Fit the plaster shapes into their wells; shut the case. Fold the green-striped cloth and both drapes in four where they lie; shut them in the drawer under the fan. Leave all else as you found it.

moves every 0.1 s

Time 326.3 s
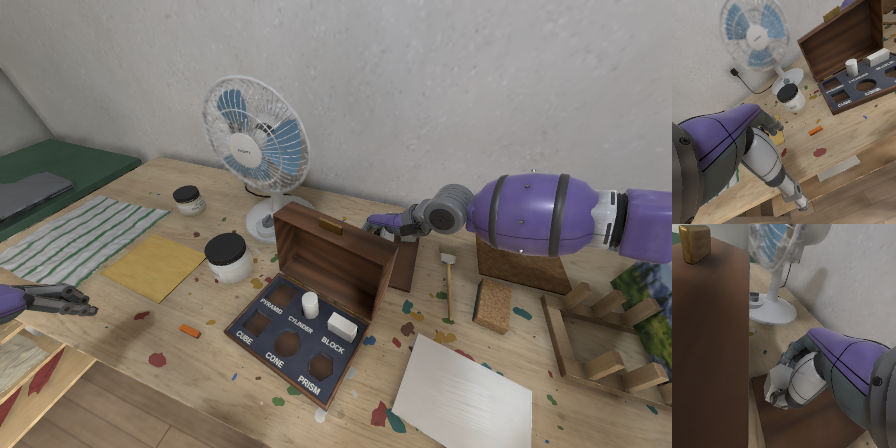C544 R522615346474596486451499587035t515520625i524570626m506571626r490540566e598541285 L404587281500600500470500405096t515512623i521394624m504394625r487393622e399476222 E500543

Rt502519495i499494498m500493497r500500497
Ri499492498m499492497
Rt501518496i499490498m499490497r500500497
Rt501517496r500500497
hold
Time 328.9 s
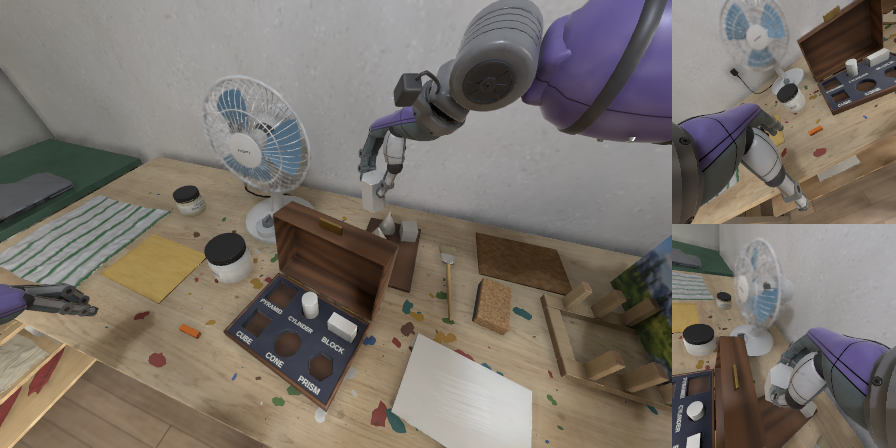C544 R517559336483598494469500595033t515523624i524571625m506571625r490542557e600510280 L404587281500600500470500405096t515512623i521394624m504394625r487393622e399475222 E500543

R476499467501505497500
R476499466500505497500
R475499466500505497500
R475499466500505496500
R475500467501505496500
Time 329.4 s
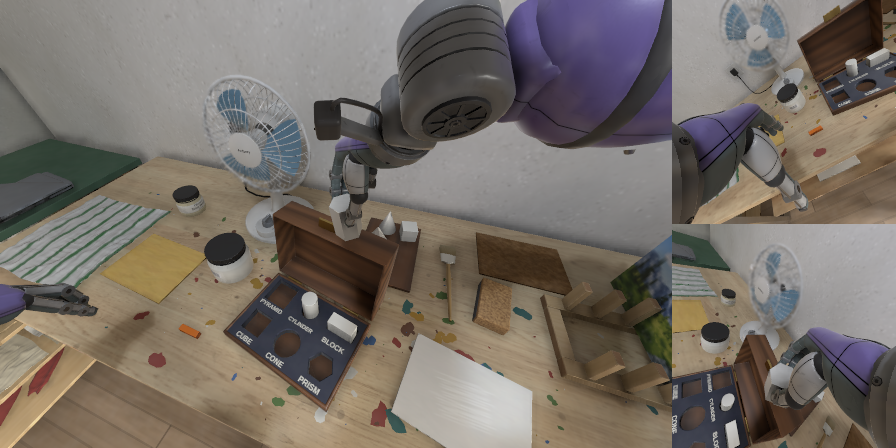C544 R504559318488599497479500598033t515523624i524571625m506571625r490542557e590502284 L404587281500600500470500405096t515512623i521394624m504394625r487393622e399475222 E500543

R476502468501504497500e468480508
R479509470500503498500e468487509
R483517475500501498500e474496511
R485526479500499499500e476504513
R488532482499498500500
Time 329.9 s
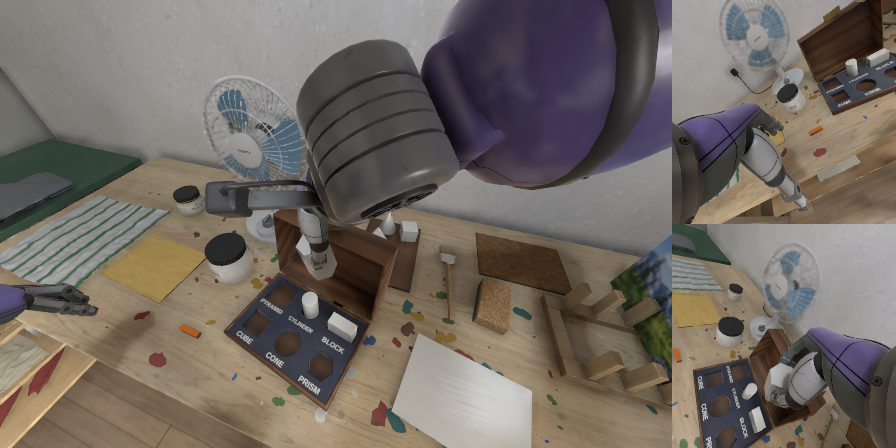C543 R494565304492600499482499598033t515523624i524571625m506571625r490542557e575497289 L404587281500600500470500405096t515512623i521394624m504394625r487393622e399475222 E500543

R489537482499497500500
R490535483500497500500
R494537484499496502500
R499537486499494504500
R505537487498492505500
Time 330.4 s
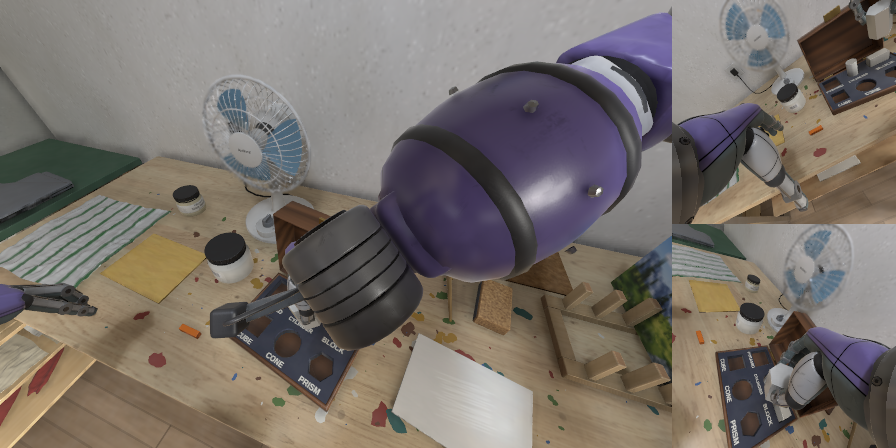C543 R490584295490599497475500597033t515523624i524571625m506571625r490542557e567509297 L405587281500600500470500405096t515512623i521394624m504394625r487393622e400475222 E500543

R509538487498491506500
R509537488498491507500e521534501
R508536489498490507500e523533497
R508532491497490507500e526531493
R507527494497492507500e528532490
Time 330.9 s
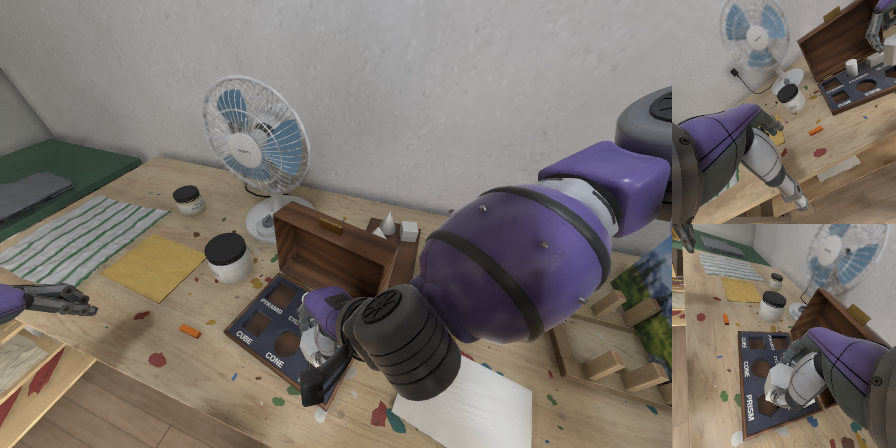C543 R493604289479597490459500591033t515523624i524571625m506571625r490542557e579527297 L404587281500600500470500405096t515512623i521394624m504394625r487393622e399475222 E500543

R505521497498494506500e524529490
R504514499499495504500e518521491
R502508499499497502500
hold
hold
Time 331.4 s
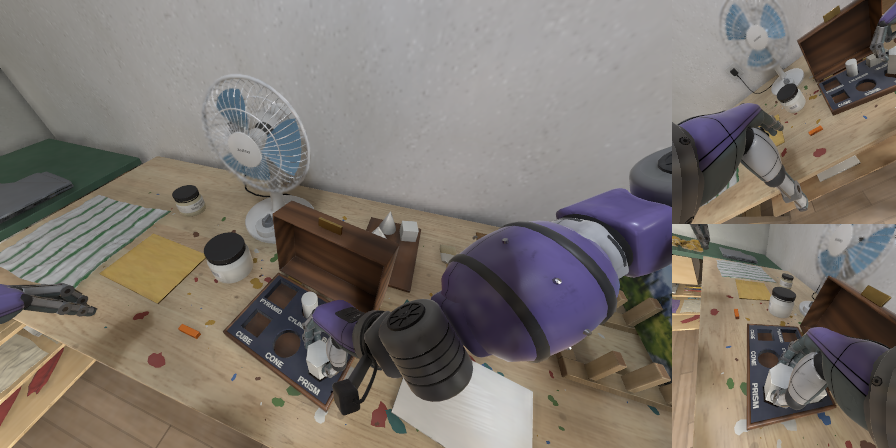C544 R495610287474596486452500588033t515523624i524571625m506571625r490542557e586536293 L404587281500600500470500405096t515512623i521394624m504394625r487393622e400475222 E500543

hold
R500501500
R500502499e502507498
R500504499e504511497
R500504500e504512496
R500504501e504511496
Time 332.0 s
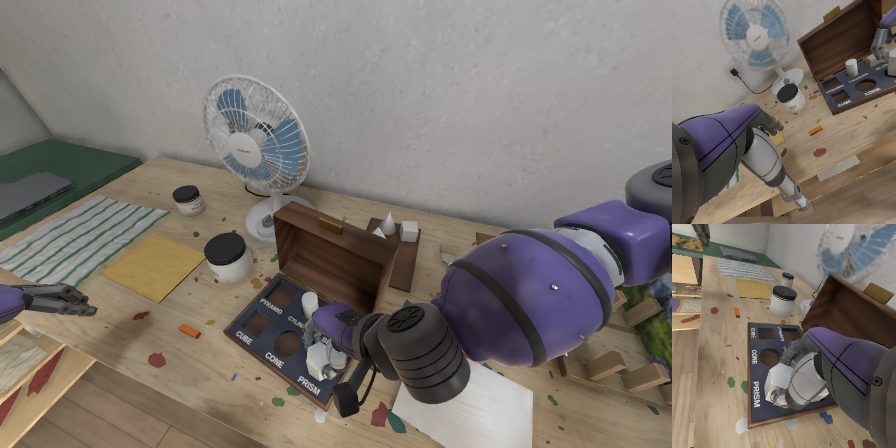C544 R495612287474596486452500588033t515523624i524571625m506571625r490542557e588539292 L404587281500600500470500405096t515512623i521394624m504394625r487393622e399475222 E500543

R500504500e504511496
R500505500e503511497
R500505500e503511497
R500499500e499498500
hold
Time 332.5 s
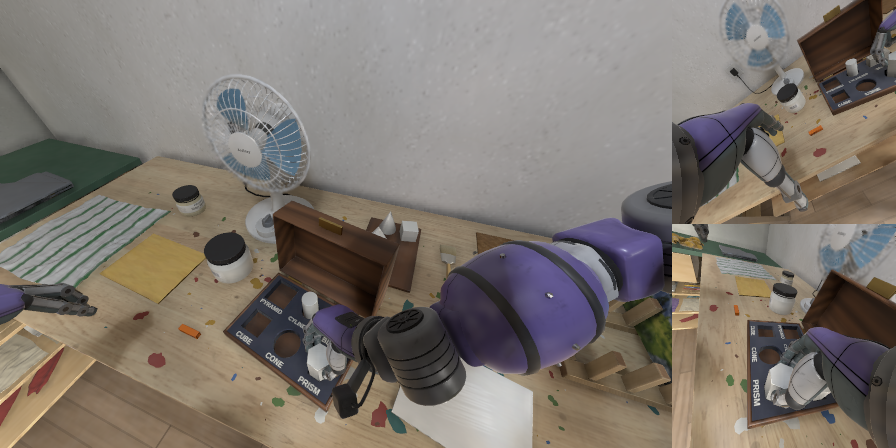C544 R495614287474596486452500588033t515523624i524571625m506571625r490542557e589543291 L404587281500600500470500405096t515512623i521394624m504394625r487393622e399475222 E500543

hold
hold
hold
hold
hold
Re502504499
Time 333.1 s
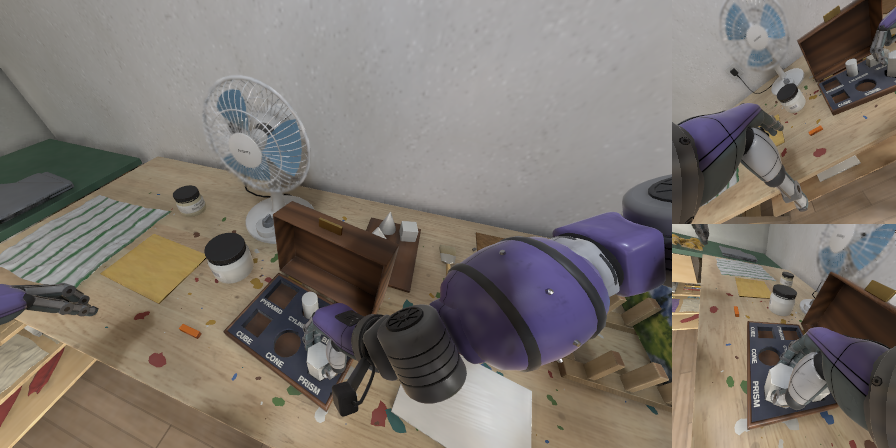C544 R495613288474596486452500588033t515523624i524571625m506571625r490542557e589542291 L404587281500600500470500405096t515512623i521394624m504394625r487393622e399476222 E500543

R500500500
R500501501e503509496
R500502501e503509496
R500503500e502507497
R500503500e500504499
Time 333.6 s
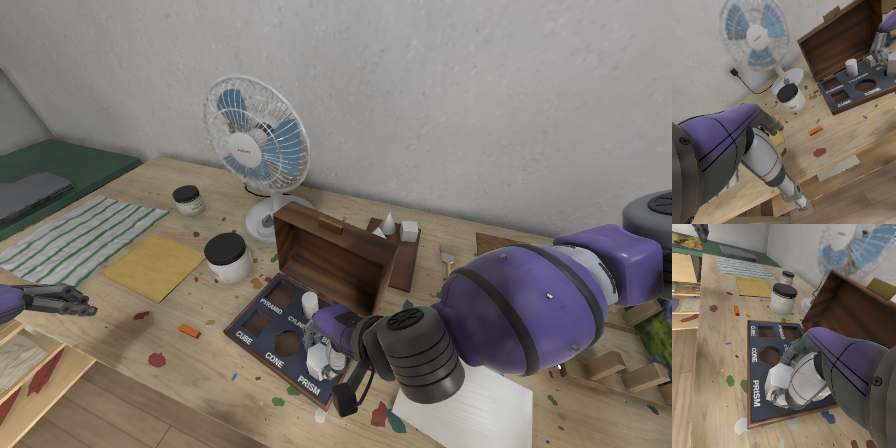C544 R495614288474596486452500588033t515523624i524571625m506571625r490542557e590546290 L404587281500600500470500405096t515512623i521394624m504394625r487393622e399475222 E500543

R500502501
R500503500
R500502500
R500502500
R500502500
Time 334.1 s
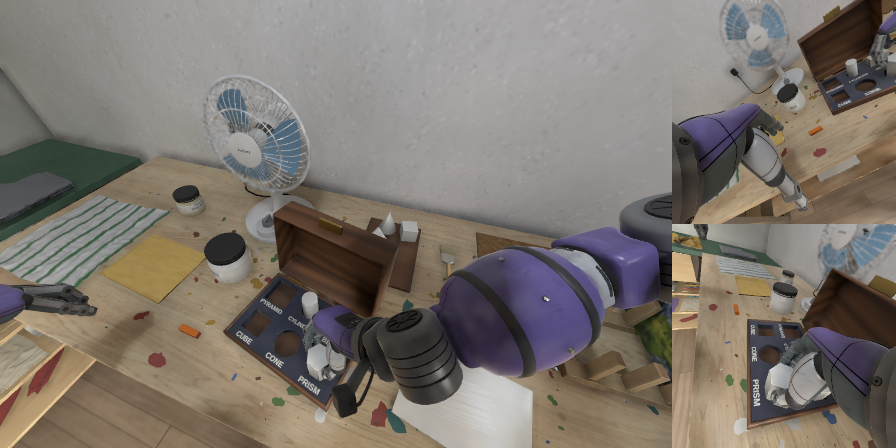C544 R495615288474596486452500588033t515523624i524571625m506571625r490542557e590547289 L404587281500600500470500405096t515512623i521394624m504394625r487393622e399475222 E500543

R500503500
R500503500
R500502500
R500503500
hold
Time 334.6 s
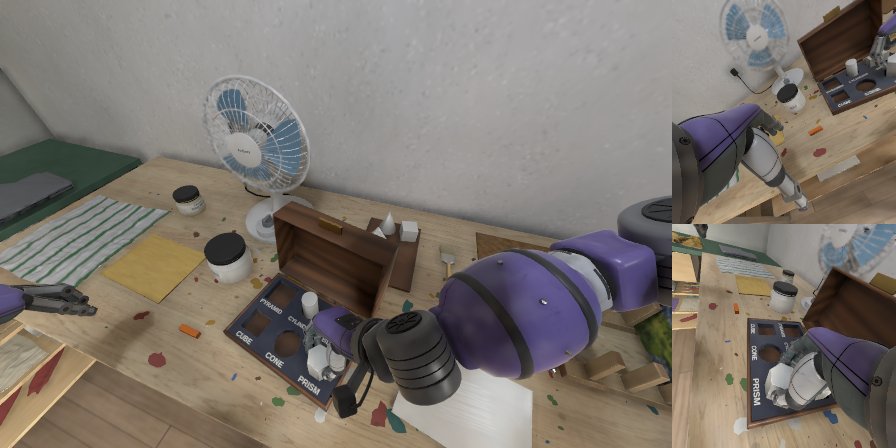C543 R495616288474596486452500588033t515522624i524570625m506570625r490542557e590548289 L404587281500600500470500405096t515512623i521394624m504394625r487393622e399475222 E500543

R500499500
hold
R500500500
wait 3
Rt501511498i499494499m500495499
Rt500503500i500499500m500499500
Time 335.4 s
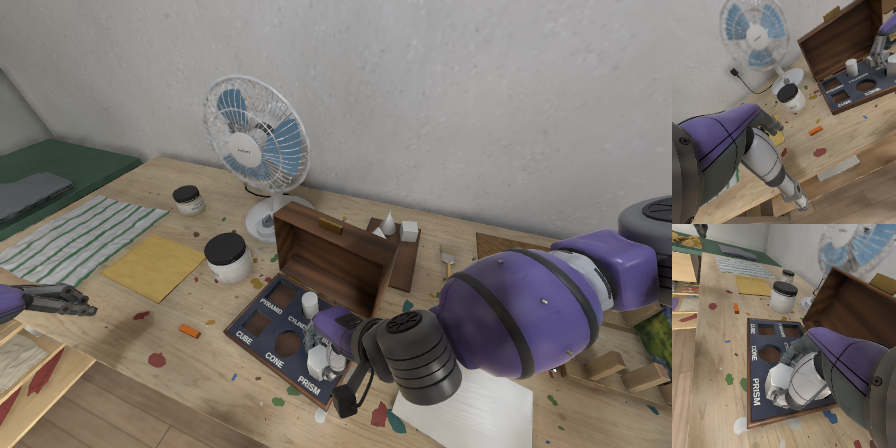C544 R495616288474596486452500588033t515522624i524570625m506571625r490542557e590548289 L404587281500600500470500405096t515512623i521394624m504394625r487393622e399475222 E500543

Rt500499500i500501500m500501500
Rt500499500i500502500m500501500
Rt500498500i500502500m500502500
Rt500498500i500503500m500503500
Rt500496500i500504500m500505500r500499502
Rr500499505
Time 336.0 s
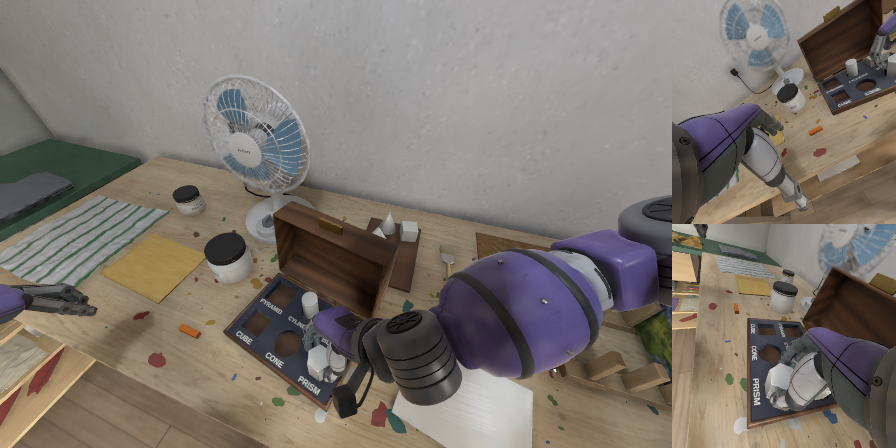C544 R495616288474596486452500588041t514518625i524575626m507575625r490542557e590548289 L404587281500600500470500405096t515512623i521394624m504394625r487393622e399475222 E500543

Rt501498500m500502500r500498506
Rr500499506
Rr500499505
hold
hold
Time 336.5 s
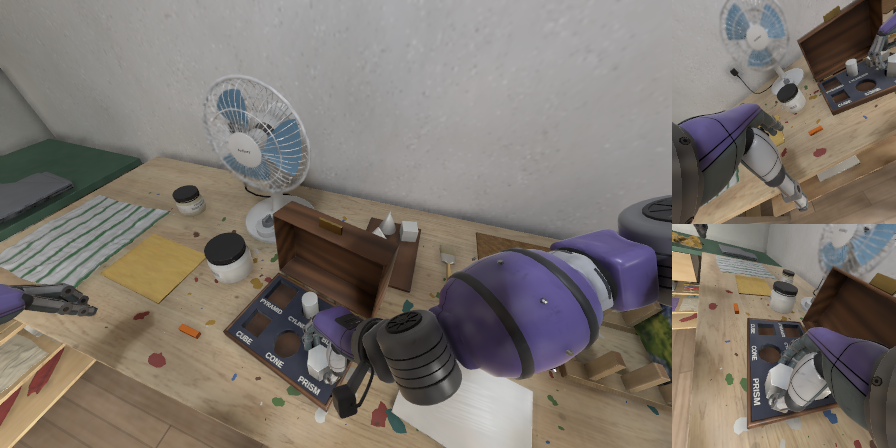C544 R495616288474596486452500588045t515516624i524576626m507577626r490540565e590548289 L404587281500600500470500405096t515512623i521394624m504394625r487393622e399475222 E500543

R499490500
R498479501500501500500
R495469504501504497500
R492464507502507494500
R489462510503510492500
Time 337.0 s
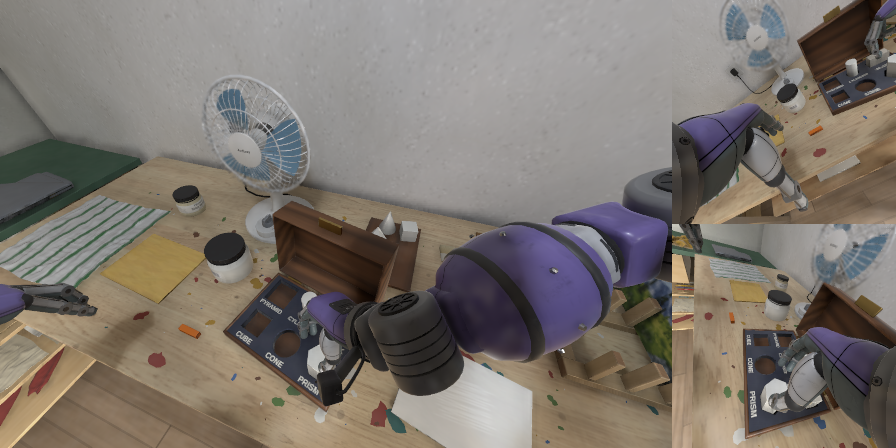C543 R493604289477597489457500590045t515516624i524576626m507577626r490540566e586540293 L404587281500600500470500405096t515512623i521394624m504394625r487393622e399475222 E500543

R488464512504512490500
R490465514504512490500e462465515
R493464515503512491500i500501500m500501500
R501462518502511494500
R508462520501510496500t500499500
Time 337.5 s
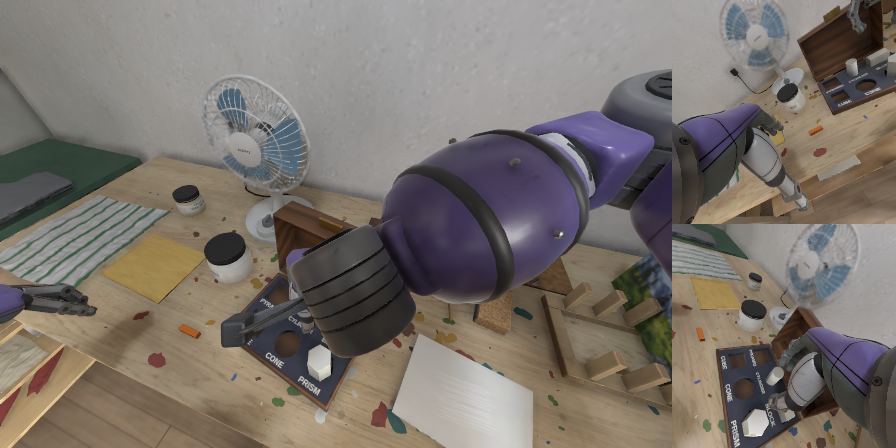C544 R490585297490600498477500597046t515516624i524577626m507577626r490540566e571523299 L405587281500600500470500405096t515512623i521394624m504394625r487393622e400475222 E500543

R513463522501510498500i500501500
R514463523501510498500m500501500
R516469526500510498500
R518477530500509498500
R521487534500509499500
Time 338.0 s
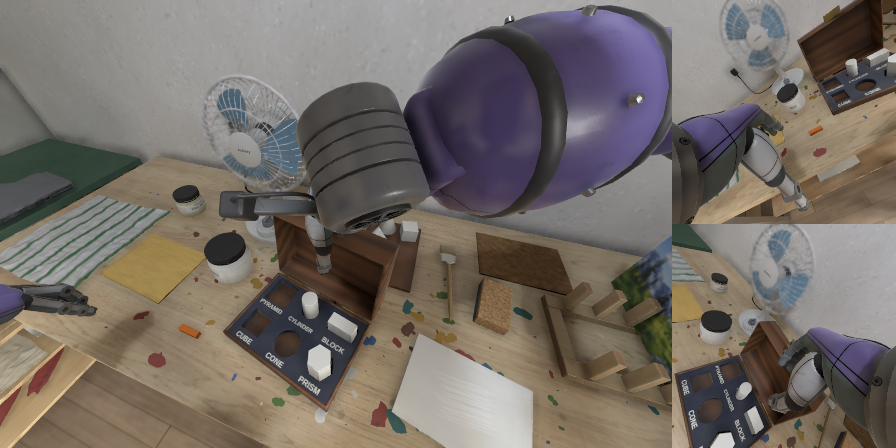C543 R498568310494600500495500600048t515516624i524578626m507579626r490540566e577513295 L404587281500600500470500405096t515512623i521394624m504394625r487393622e400475222 E500543

R523494538500509500500
R524498540500508500500
R524499540501508500500
R524499540501508500500
R524500539501508500500
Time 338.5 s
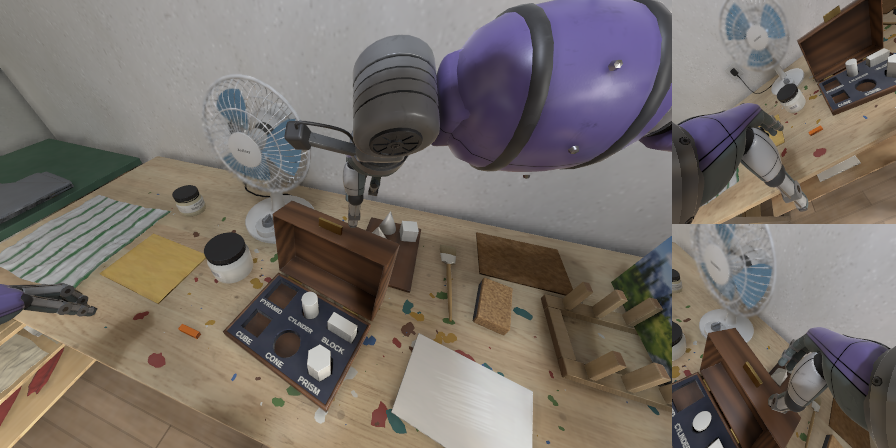C544 R510566331494600500511500599048t515516624i524578626m507579626r490540566e585515291 L404587281500600500470500405096t515512623i521394624m504394625r487393622e400475222 E500543

R524499540501508500500e506501497
R524501539500509500500
R521507536499509500500
R519517533499509501500
R516526529498509501500
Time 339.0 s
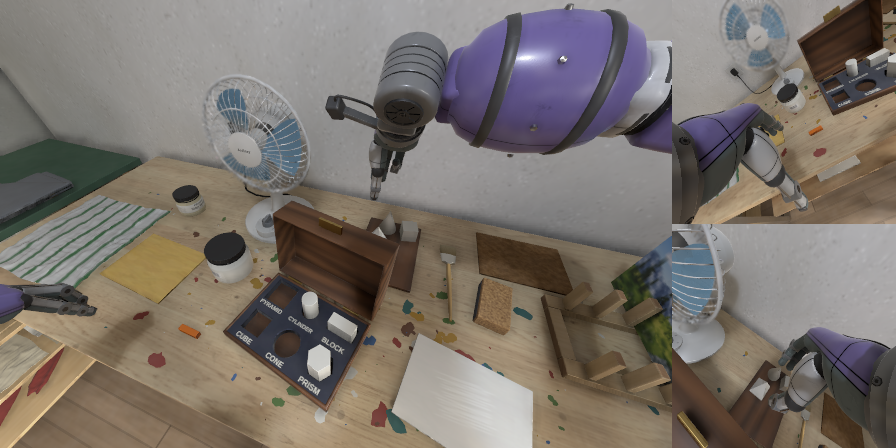C544 R522569351493600500526502597048t515516624i524578626m507579626r490540566e587518292 L404587281500600500470500405096t515512623i521394624m504394625r487393622e400475222 E500543

R514533526497509501500
R512537524496509501500
R511539522496509501500
R508540516498506501500
R505542509500503501500
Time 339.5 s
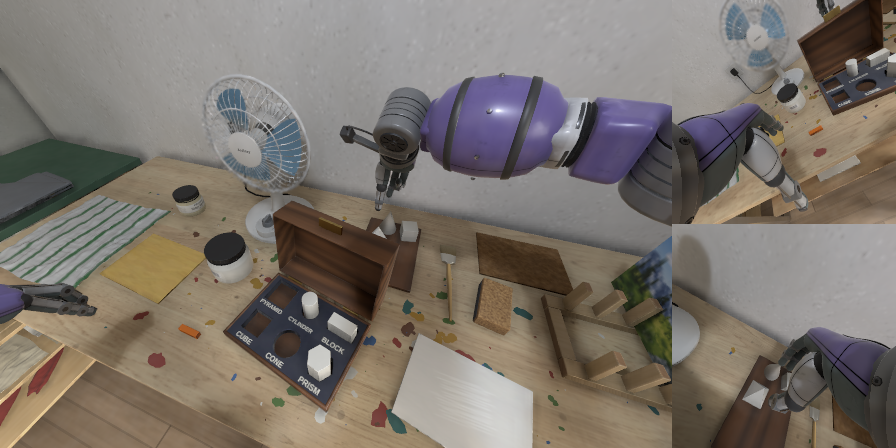C544 R529589362491599494540509591048t515516624i524578626m507579626r490540566e582528295 L404587281500600500470500405096t515512623i521394624m504394625r487393622e400475222 E500543

R503539504
R501534501
R499526500
R499518500
R500510500
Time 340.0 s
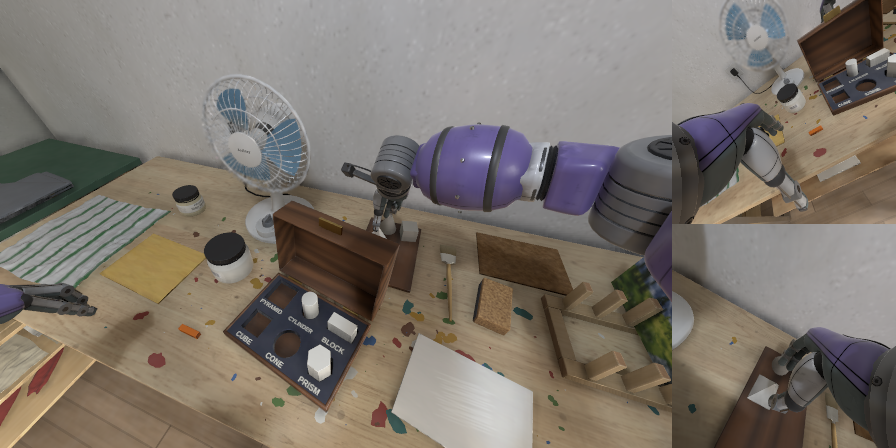C544 R529605364491599495541509591048t515516624i524578626m507579626r490540566e580536296 L404587281500600500470500405096t515512623i521394624m504394625r487393622e400475222 E500543

hold
hold
hold
R500503500
R500506500
R501510499499500500500
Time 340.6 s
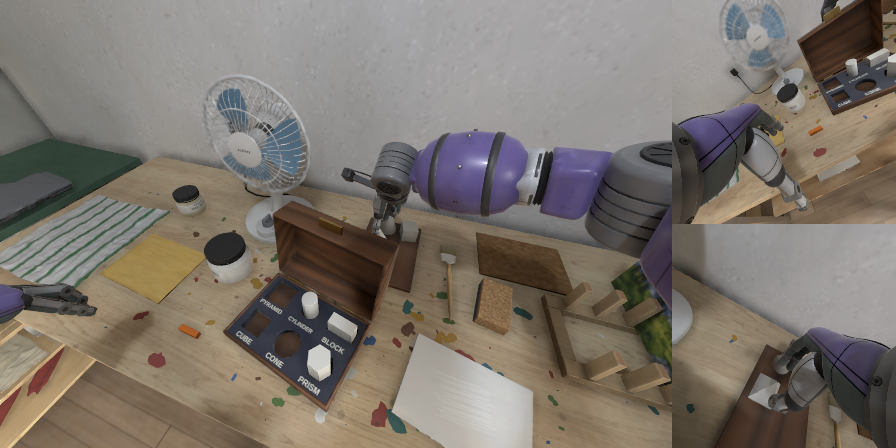C544 R529607364491599495541509591048t515516624i524578626m507579626r490540566e580538296 L404587281500600500470500405096t515512623i521394624m504394625r487393622e400475222 E500543

R501512499
R500513499
R500513500
R500513500
R500512500
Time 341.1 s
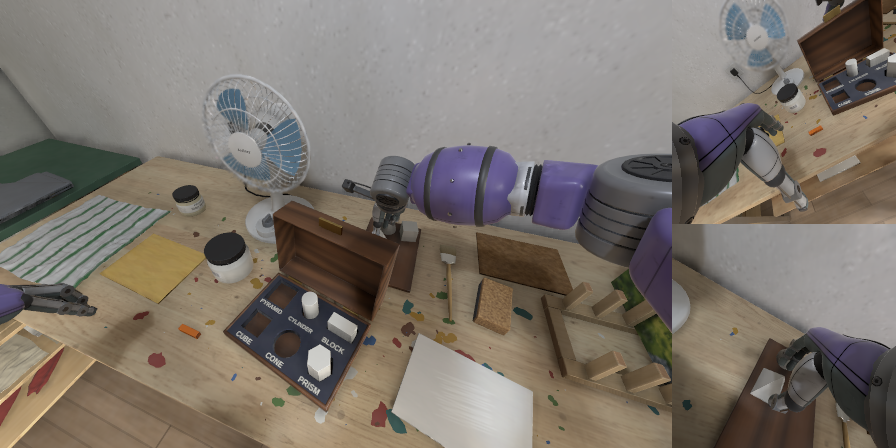C544 R529613363491599494541509591048t515516624i524578626m507579626r490540566e579541296 L404587281500600500470500405096t515512623i521394624m504394625r487393622e400475222 E500543

R500511500
R500510500
R500508500
R500505500
hold
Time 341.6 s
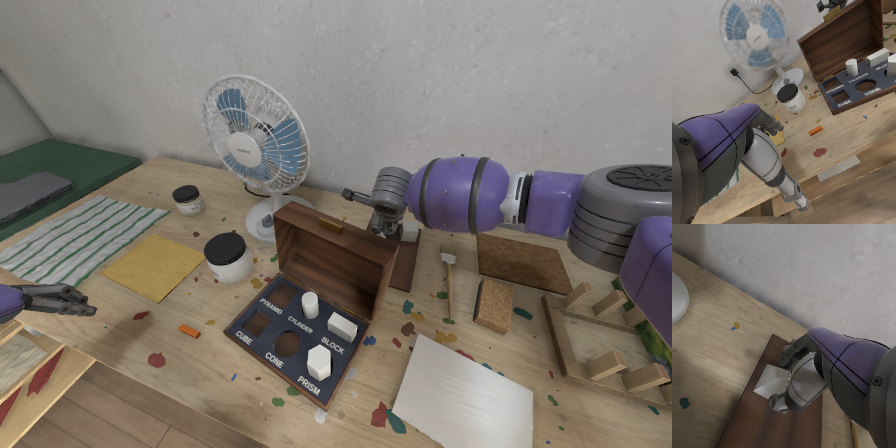C544 R529618363491599494541509591048t515516624i524578626m507579626r490540566e578543296 L404587281500600500470500405096t515512623i521394624m504394625r487393622e400475222 E500543

hold
hold
Rt500505500i500494500m500494500
hold
Rt500505500i500494500
Rt500505500i500494500m500494500
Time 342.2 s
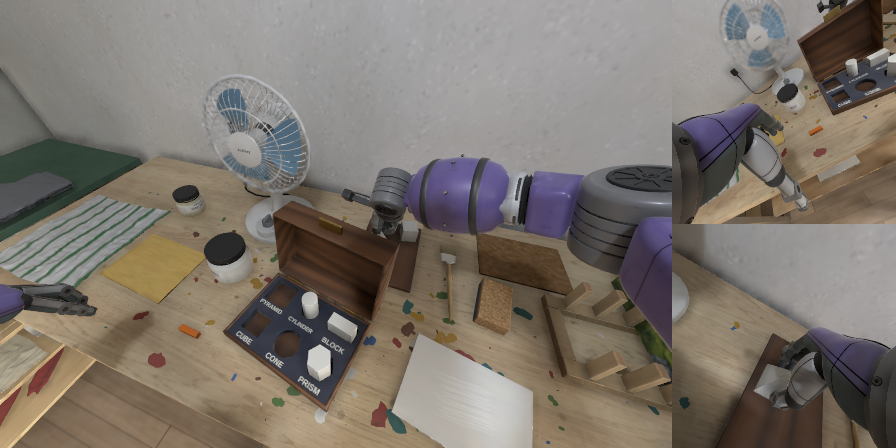C544 R529618363491599494541509591037t515520625i524572626m507573626r490540566e578544296 L404587281500600500470500405096t515512623i521394624m504394625r487393622e400475222 E500543

Rt500504500i500494500m500494500
Rt500504500i500494500m500494500
Rt500505500i500494500m500494500
Rt500501499i500498499m500499499
Rt500506499i499497499m500498499
Rt501512497i499495498m499496498r500500497
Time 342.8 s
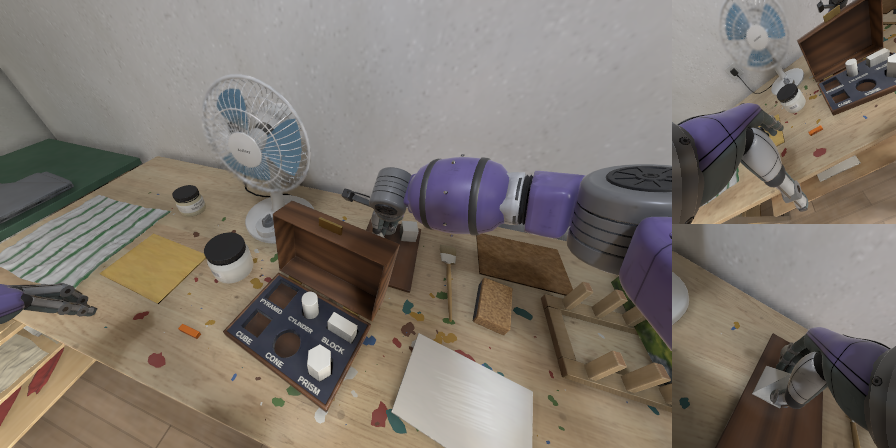C544 R529618363491599494541509591029t515523624i524566625m507567625r490540566e578544296 L404587281500600500470500405096t515512623i521394624m504394625r487393622e400475222 E500543

Rt501515497i499494499m499494498
Rr500500497
Ri499493498m500493498r500500497
hold
Rr500500497
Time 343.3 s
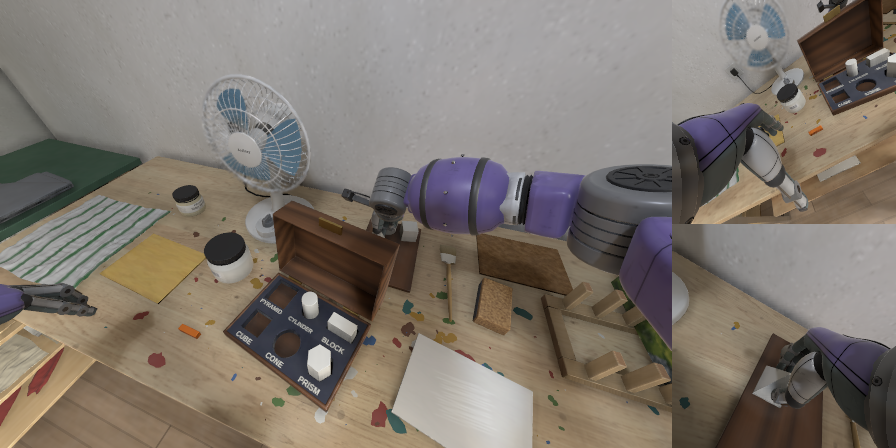C544 R529618363491599494541509591027t515524624i524565625m506567625r490540561e578543296 L404587281500600500470500405096t515512623i521394624m504394625r487393622e400475222 E500543

Rm500494498r500501497
hold
R500499500
R500497500r500501498
R500494500
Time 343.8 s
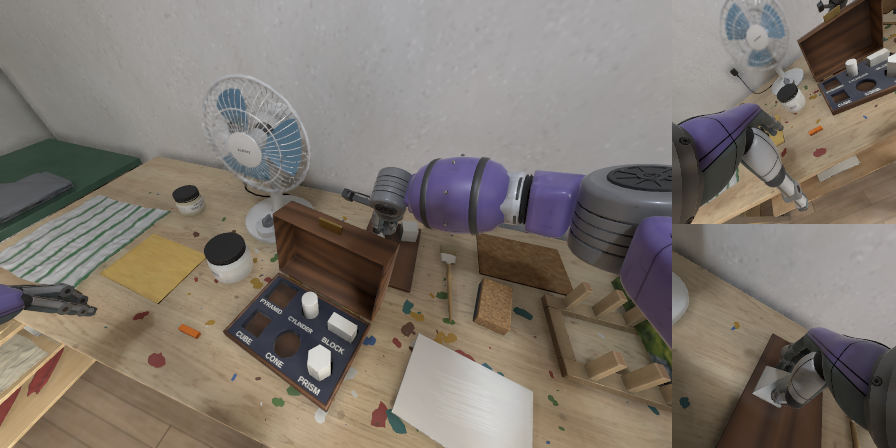C544 R529618363491599494541509591026t515524624i524565625m507566625r490541558e578543296 L404587281500600500470500405096t515512623i521394624m504394625r487393622e400475222 E500543

R500491500
R500491500r500501499
R500491500
R500493500
R500495500
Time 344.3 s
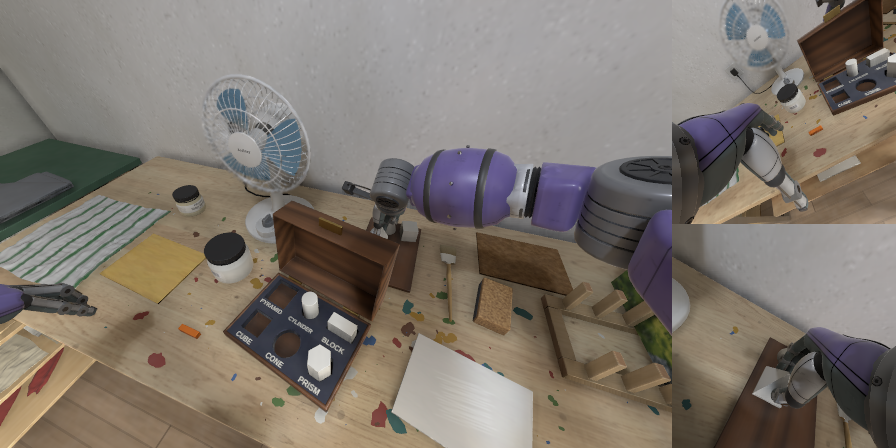C544 R529614363491599494541509591026t515525624i524565625m507566625r490543556e579541296 L404587281500600500470500405096t515512623i521394624m504394625r487393622e400475222 E500543

R500497500
hold
hold
hold
R499491500
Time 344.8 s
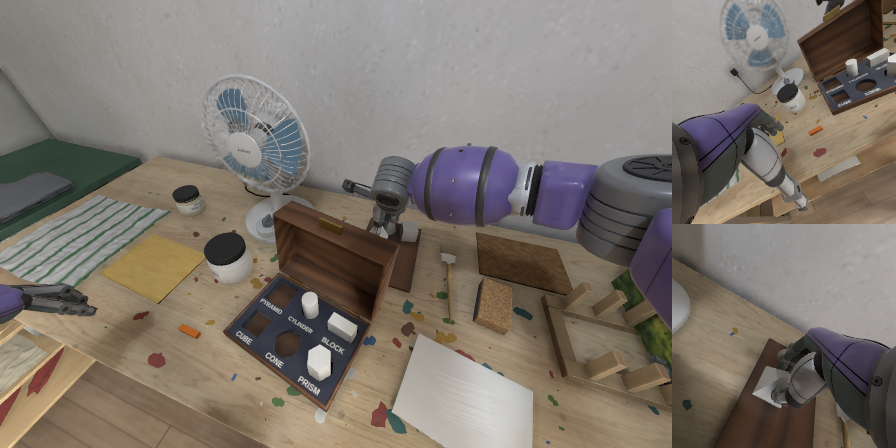C544 R529613363491599494541509591026t515525624i524565625m507566625r490543556e579541296 L404587281500600500470500405096t515512623i521394624m504394625r487393622e400475222 E500543

R499482500
R499471500e502482500
R499467498
R497462496
R496466493
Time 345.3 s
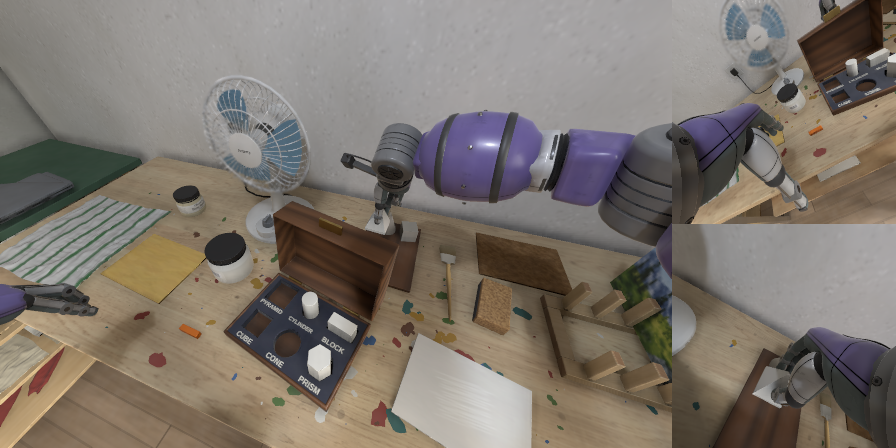C543 R528597362491599494541509591026t515525624i524565625m507566625r490543556e581533296 L404587281500600500470500405096t515512623i521394624m504394625r487393622e399476222 E500543

R495464493
R494464491
R494464490
R494464491
R493464491
